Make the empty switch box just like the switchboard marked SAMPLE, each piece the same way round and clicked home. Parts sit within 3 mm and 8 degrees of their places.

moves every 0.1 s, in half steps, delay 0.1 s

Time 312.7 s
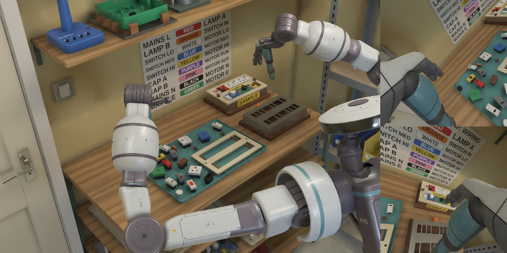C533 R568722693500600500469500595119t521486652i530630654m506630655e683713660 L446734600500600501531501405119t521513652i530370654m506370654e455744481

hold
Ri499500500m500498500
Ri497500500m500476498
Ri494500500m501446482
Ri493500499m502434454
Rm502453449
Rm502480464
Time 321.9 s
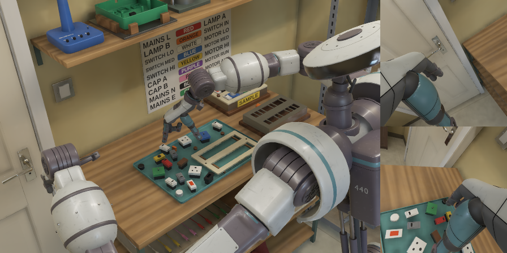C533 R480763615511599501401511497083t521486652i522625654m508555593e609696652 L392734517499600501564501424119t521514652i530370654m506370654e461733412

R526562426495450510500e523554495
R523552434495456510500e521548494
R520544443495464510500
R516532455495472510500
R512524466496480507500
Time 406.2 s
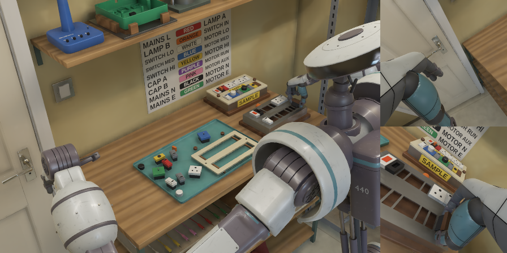C533 R613786726503600503438500578020t522530653i523584654m509556579e706697629 L392734517500600501564501424119t521514652i530370654m506370654e461733412

hold
hold
hold
R497500500t501513497i502487497
R499498499t501506499i501494499
Rt500499500i500501500
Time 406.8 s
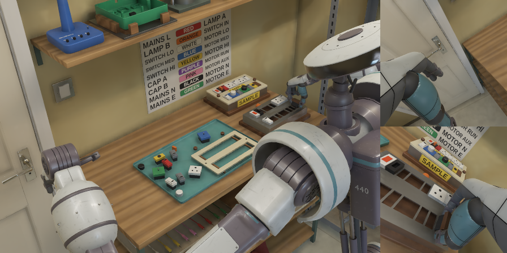C533 R613786726503600503438500578020t522530653i523584654m509556579e706697629 L392734517499600501564501424119t521514652i530370654m506370654e461733412

R500494500
R500488500
R501482501t500499500i499500500
R504476499t500498500i500501500
R509472492t500494500i499506500m500499502
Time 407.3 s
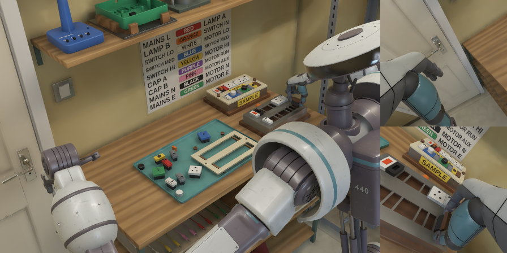C533 R613783726503600503438500578024t522527653i522587654m509556579e707695629 L392734517499600501564501424119t521514652i530370654m506370654e461733412

R522478474t500491500i499510500m500499507
R534490460t499493500m500498509
R534502463m500499509
R521506475m500500507
R509514489
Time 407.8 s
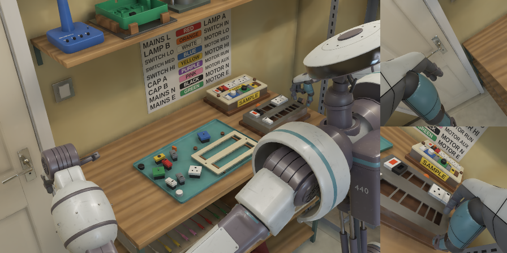C533 R619780719503600503438499578035t522519653i521596654m509554589e714689624 L392734517499600501564501424119t521514652i530370654m506370654e461733412

R501518499m500501503
R499522501
R500524500
R501520499
R501516499t500501500
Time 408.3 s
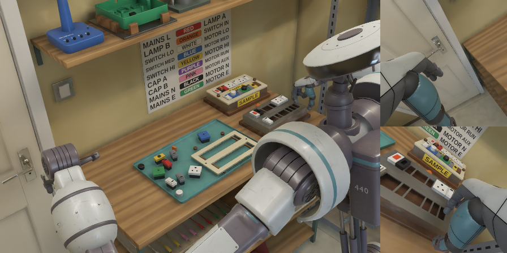C533 R619785718503600503438500578037t521519653i521597654m509555593e713690624 L392734518500600501564501424119t521514652i530370654m506370654e461733412

hold
R500500500
R499478501
R500462500
R500468500
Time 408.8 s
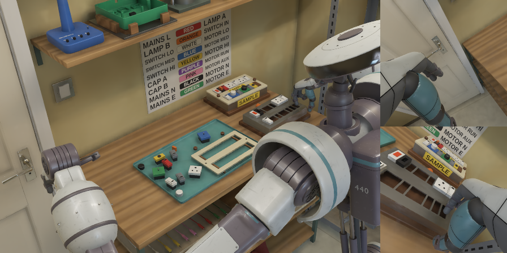C533 R619784718503600503438500578036t521519653i521597654m509555593e714689624 L392734518499600500564501424119t521514652i530370654m506370654e461733412

hold
R500500500
hold
hold
R500494500
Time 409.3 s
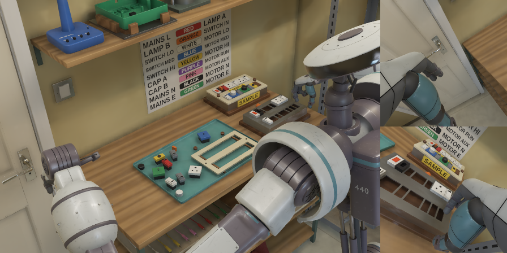C533 R619781718503600503438500578036t521519653i521597654m509555593e714689624 L392734518499600501564501424119t521514652i530370654m506370654e461733412

R499490499
R499496499
R499506499
R499510499
R497508500
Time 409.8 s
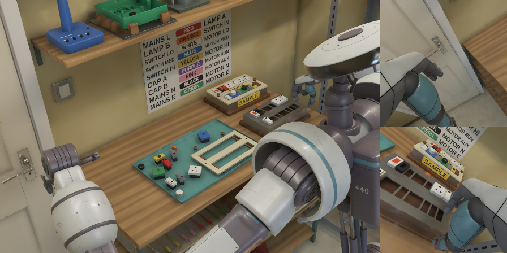C533 R619781718503600503438500578036t521519653i521597654m509555593e714689624 L392734517499600501564501424119t521514652i530370654m506370654e461733412

R500510500
R500514500
R500518500
R500520500
R500518500
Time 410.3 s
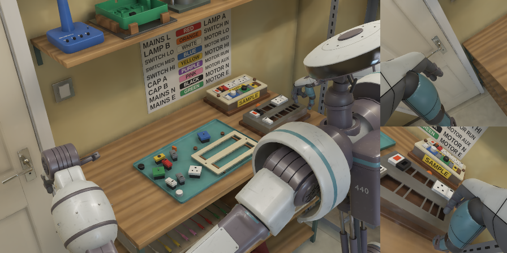C533 R619785718503600503438500578036t521519653i521597654m509555593e713690624 L392734517499600501564501424119t521514652i530370654m506370654e461733412

R500514500
R500508500
R500502500
R500482500
R500462500
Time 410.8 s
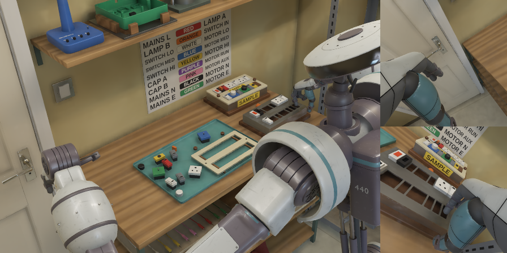C533 R619786718503600503438500578036t521519653i521597654m509555593e713691624 L392734517499600501564501424119t521514652i530370654m506370654e461733412

R500464500
hold
hold
hold
hold
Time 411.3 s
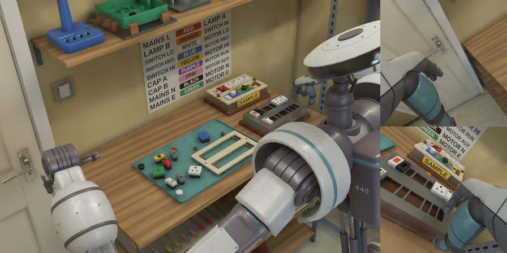C533 R619781718503600503438500578036t521519653i521597654m509555593e714689624 L392734517500600501564501424119t521514652i530370654m506370654e461733412

hold
R500492500
R500488500
R499494501
R497508500
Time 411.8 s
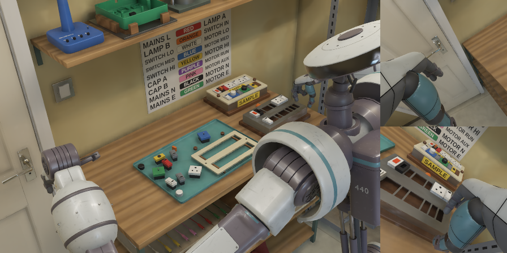C533 R619780718503600503438500578036t521519653i521597654m509555593e714689624 L392734517499600501564501424119t521514652i530370654m506370654e461733412

R497512500
R500510500
R500508500
R500512500
R500518500
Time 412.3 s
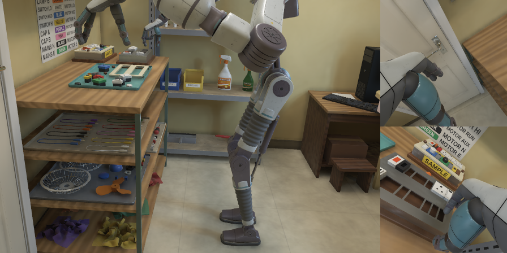C521 R446591849500600504400500509036t521519653i521597654m509555593e580499853 L435543546499600500600501494119t521514652i530370654m506370654e560542524

R500524500
R500522500
R500518500
hold
R500500500
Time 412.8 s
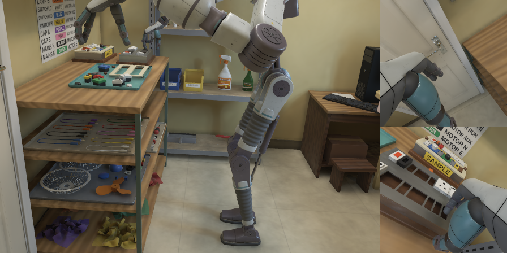C521 R446596849500600504400500509036t521519653i521597654m509555593e579501853 L435543546499600500600501494119t521514652i530370654m506370654e560542524

R500476500
R500458500
R500464500
hold
R500500500
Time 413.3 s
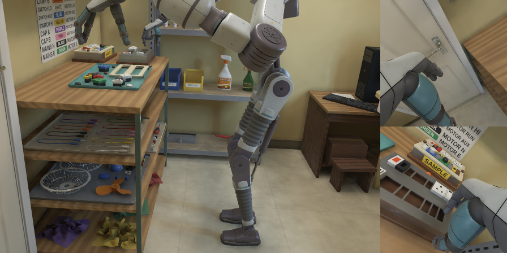C521 R447590849500600504400500509036t521519653i521597654m509555593e580498853 L436543546499600500600501494119t521514652i530370654m506370654e560542524

hold
hold
hold
R500492498
R500488498
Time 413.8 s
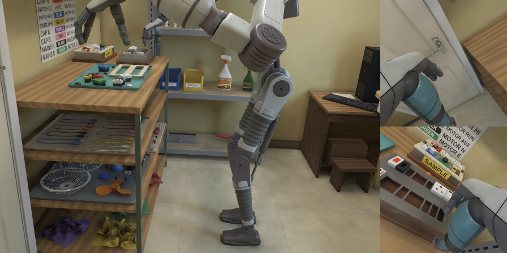C521 R446590849500600504400500509036t521519653i521597654m509555593e580498853 L435543546499600500600501494119t521514652i530370654m506370654e560542524

R500494500
R500506500
R500510500
R500510500
R500510500
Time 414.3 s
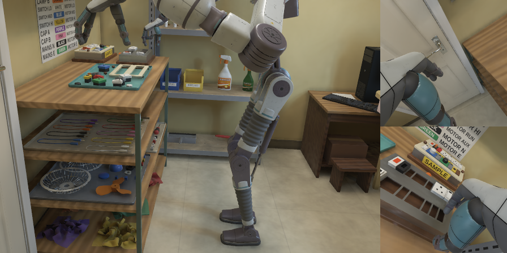C521 R446590849500600504400500509036t521519653i521597654m509555593e580498853 L435543546499600500600501494119t521514652i530370654m506370654e560542524

R500514498
R500520498
R500526500
R500526500
R500520500
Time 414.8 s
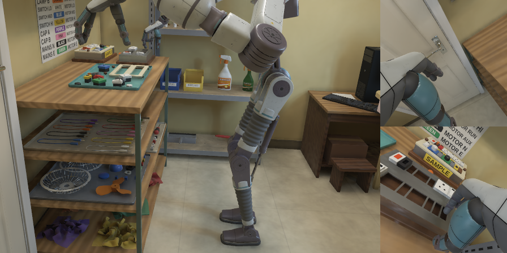C521 R446595849500600504400500509036t521519653i521597654m509555593e579501853 L435543546499600500600501494119t521514652i530370654m506370654e560542524

R500512500
R502500502
R502474500
R500452500
R498458500
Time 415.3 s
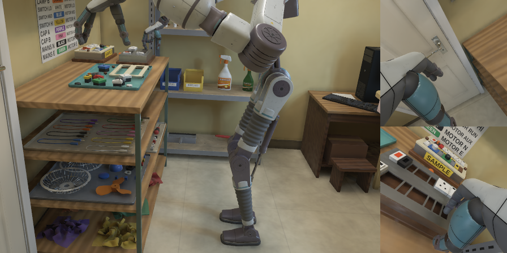C521 R447592849500600504400500509036t521519653i521597654m509555593e580499853 L435543546499600500600501494119t521514652i530370654m506370654e560542524

hold
hold
hold
hold
hold
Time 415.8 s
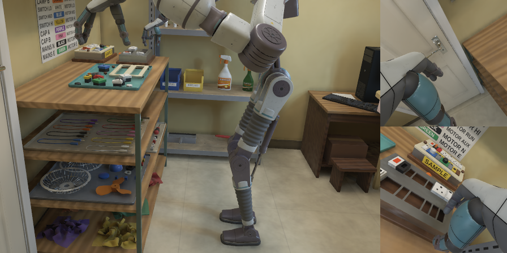C521 R446590849500600504400500509036t521519653i521597654m509555593e580499853 L435543546499600500600501494119t521514652i530370654m506370654e560542524

R500478500500498500500
R498456504502494500500
R491444512508484502500
R485450519514474503500
R474462527518464503500
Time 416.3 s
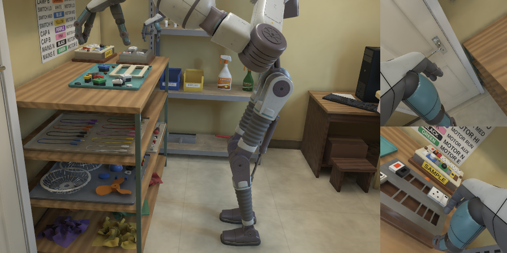C521 R445580851498600509400498498036t521519653i521597654m509555593e581496854 L435543546499600500600501494119t521514652i530370654m506370654e560542524

R470476530522458503500
R470488532524456501500
R470488532526458500500e472510496
R472492530526458498500
R472494532526458496500
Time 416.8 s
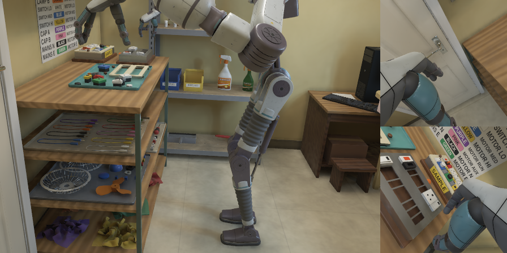C521 R437576860491596528408502462036t521519653i521597654m509555593e575499853 L435543546499600500600501494119t521514652i530370654m506370654e560542524

R472498530528458494500
R470498532528458494500
R470498530529460492500
R472498532531462490500
R472500530531462488500
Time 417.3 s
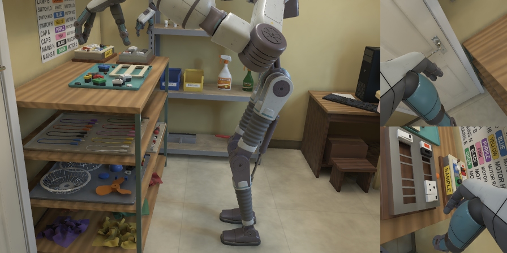C521 R429575870483586548430524432036t521519653i521597654m509555593e565505850 L435543546499600500600501494119t521514652i530370654m506370654e560542524

R470500532531464486500
R470500532533464484500
R470502530533466482500
R470502530533466480500
R470500532535468480500
